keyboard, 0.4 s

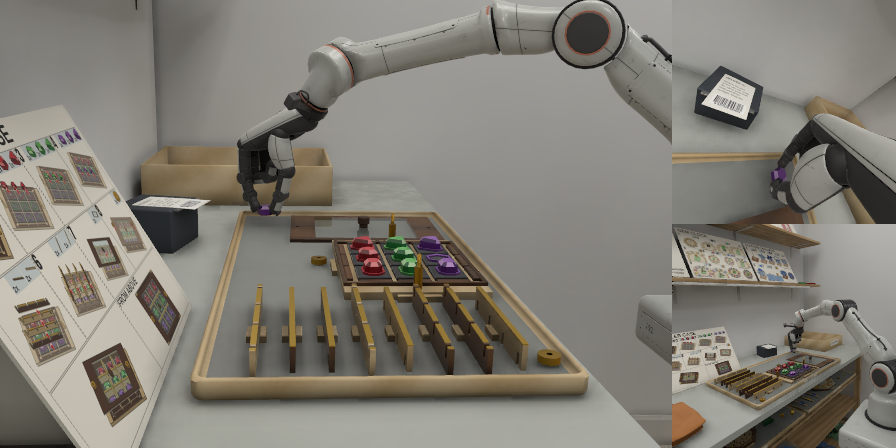R -128 276 1308, -2 100 1, -86 -2 52, 10, tips 21 43 177, 24 88 178, 8 62 97, -14 57 87, -30 57 78. Base. Camera 332, 0 23 97, 100 -2 0

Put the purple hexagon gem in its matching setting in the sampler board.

> d48 r29 s45 e4 x10 index -2 0 -1 middle 1 1 -2 ring -1 2 -2 little 0 0 -1
